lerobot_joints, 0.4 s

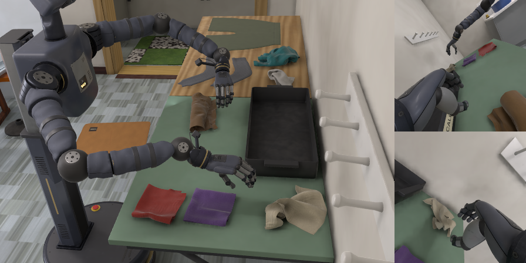R joints 58 50 -63 81 28 -36 49, 732 -328 147, 43 0 -90, 90 0 43, 49, tips 16 15 124, 21 79 125, 4 79 125, -12 80 122, -28 82 109. L joints 89 43 -114 65 -13 55 86, 607 181 133, 2 -38 -93, -16 91 -37, 34, tips 15 -23 125, 21 -72 126, 4 -72 126, -13 -72 122, -27 -74 109. Torso joints 704. Base. Camera 801 -1345 1019, -16 82 -55, 99 15 -6
{"right_j1.pos": 58.2, "right_j2.pos": 49.7, "right_j3.pos": -62.9, "right_j4.pos": 80.8, "right_j5.pos": 28.0, "right_j6.pos": -36.2, "right_j7.pos": 49.3, "right_grip.pos": 51, "right_thumb_x.pos": 15.5, "right_thumb_y.pos": 14.8, "right_thumb_z.pos": 124.0, "right_index_x.pos": 21.3, "right_index_y.pos": 79.1, "right_index_z.pos": 125.1, "right_middle_x.pos": 4.2, "right_middle_y.pos": 79.1, "right_middle_z.pos": 125.1, "right_ring_x.pos": -12.4, "right_ring_y.pos": 79.6, "right_ring_z.pos": 121.7, "right_little_x.pos": -27.8, "right_little_y.pos": 81.6, "right_little_z.pos": 109.4, "left_j1.pos": 88.5, "left_j2.pos": 42.6, "left_j3.pos": -113.5, "left_j4.pos": 64.9, "left_j5.pos": -13.1, "left_j6.pos": 55.3, "left_j7.pos": 85.7, "left_grip.pos": 36, "left_thumb_x.pos": 14.6, "left_thumb_y.pos": -22.5, "left_thumb_z.pos": 124.6, "left_index_x.pos": 20.8, "left_index_y.pos": -71.6, "left_index_z.pos": 125.7, "left_middle_x.pos": 4.1, "left_middle_y.pos": -71.8, "left_middle_z.pos": 125.6, "left_ring_x.pos": -12.8, "left_ring_y.pos": -72.2, "left_ring_z.pos": 121.8, "left_little_x.pos": -27.3, "left_little_y.pos": -74.5, "left_little_z.pos": 109.0, "t1.pos": 703.9, "forward.pos": 0.0, "left.pos": 0.0, "turn_left.pos": 0.0}

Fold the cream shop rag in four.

{"right_j1.pos": 56.8, "right_j2.pos": 43.9, "right_j3.pos": -62.1, "right_j4.pos": 66.7, "right_j5.pos": 24.5, "right_j6.pos": -25.3, "right_j7.pos": 47.9, "right_grip.pos": 45, "right_thumb_x.pos": 15.6, "right_thumb_y.pos": 20.9, "right_thumb_z.pos": 124.0, "right_index_x.pos": 20.8, "right_index_y.pos": 75.6, "right_index_z.pos": 125.0, "right_middle_x.pos": 4.2, "right_middle_y.pos": 76.9, "right_middle_z.pos": 125.1, "right_ring_x.pos": -12.5, "right_ring_y.pos": 79.4, "right_ring_z.pos": 121.6, "right_little_x.pos": -27.8, "right_little_y.pos": 80.6, "right_little_z.pos": 109.4, "left_j1.pos": 88.5, "left_j2.pos": 42.5, "left_j3.pos": -113.5, "left_j4.pos": 64.8, "left_j5.pos": -13.1, "left_j6.pos": 55.4, "left_j7.pos": 85.6, "left_grip.pos": 36, "left_thumb_x.pos": 14.8, "left_thumb_y.pos": -22.3, "left_thumb_z.pos": 124.6, "left_index_x.pos": 20.8, "left_index_y.pos": -71.6, "left_index_z.pos": 125.7, "left_middle_x.pos": 4.1, "left_middle_y.pos": -71.3, "left_middle_z.pos": 125.6, "left_ring_x.pos": -12.8, "left_ring_y.pos": -71.7, "left_ring_z.pos": 121.7, "left_little_x.pos": -27.4, "left_little_y.pos": -73.9, "left_little_z.pos": 109.0, "t1.pos": 703.9, "forward.pos": -0.1, "left.pos": 0.0, "turn_left.pos": 0.0}
